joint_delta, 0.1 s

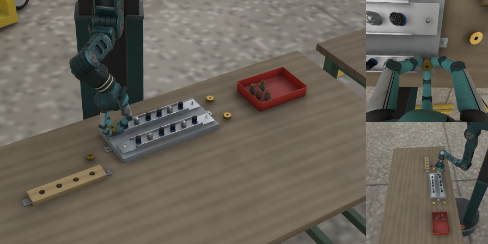R joints 14 -6 108 41 -107 89, 334 8 43, 0 0 -100, -3 -100 0, 22, tips 0 -20 152, 16 9 153, -17 10 153. Torso joints 813. Base. Camera 1784 60 1229, -77 9 -63, 8 100 4

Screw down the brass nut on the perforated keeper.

R502456542485632652483t500511496i489494494m513493494
